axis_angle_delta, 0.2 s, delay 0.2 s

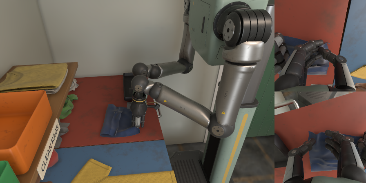R 378 -40 833, 1 1 -100, 14 99 1, 26, tips 0 -22 145, 23 21 147, 0 21 146, -23 21 147. L 403 90 838, 6 0 -100, 14 99 1, 0, tips 0 3 141, 23 -1 143, 0 -12 147, -23 -1 143. Base. Camera 444 830 1511, -5 -84 -54, -100 7 -3

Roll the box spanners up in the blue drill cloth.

right position: -0.1 -0.1 -0.1; rotation: 0.97 -0.23 -0.05 0.2; gripper: 3.0; thumb: 0.0 -0.2 0.0; index: 0.0 0.2 0.0; middle: 0.0 0.2 0.0; ring: 0.0 0.2 0.0
left thumb: 0.0 -0.7 -0.4; index: 0.0 0.0 0.0; middle: 0.0 1.2 -0.5; ring: 0.0 0.0 0.0
base: 0.0 0.0 0.0
